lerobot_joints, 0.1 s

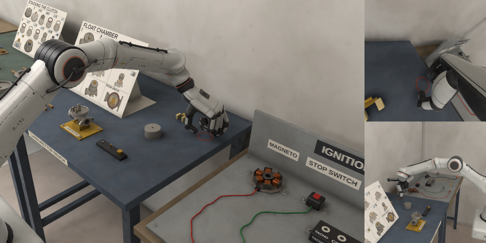R joints -3 49 62 -57 68 62, 834 -69 12, -1 0 -100, 50 -87 -1, 33, tips 22 28 161, 22 104 162, 8 62 106, -14 57 94, -30 56 85. Torso joints 474. Camera -61 -750 717, 64 57 -51, 68 -73 4
{"j1.pos": -2.8, "j2.pos": 49.3, "j3.pos": 61.5, "j4.pos": -57.5, "j5.pos": 67.7, "j6.pos": 62.2, "grip.pos": 25, "thumb_x.pos": 21.7, "thumb_y.pos": 28.4, "thumb_z.pos": 161.4, "index_x.pos": 22.1, "index_y.pos": 104.5, "index_z.pos": 162.3, "middle_x.pos": 8.5, "middle_y.pos": 61.8, "middle_z.pos": 105.6, "ring_x.pos": -13.9, "ring_y.pos": 57.1, "ring_z.pos": 94.1, "little_x.pos": -30.4, "little_y.pos": 55.6, "little_z.pos": 85.0, "t1.pos": 474.0}

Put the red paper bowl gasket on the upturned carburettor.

{"j1.pos": -2.8, "j2.pos": 49.4, "j3.pos": 61.7, "j4.pos": -57.5, "j5.pos": 67.4, "j6.pos": 62.5, "grip.pos": 25, "thumb_x.pos": 21.6, "thumb_y.pos": 28.3, "thumb_z.pos": 161.4, "index_x.pos": 22.1, "index_y.pos": 104.5, "index_z.pos": 162.4, "middle_x.pos": 8.5, "middle_y.pos": 61.8, "middle_z.pos": 105.0, "ring_x.pos": -14.7, "ring_y.pos": 56.7, "ring_z.pos": 93.7, "little_x.pos": -29.9, "little_y.pos": 54.8, "little_z.pos": 84.5, "t1.pos": 473.9}
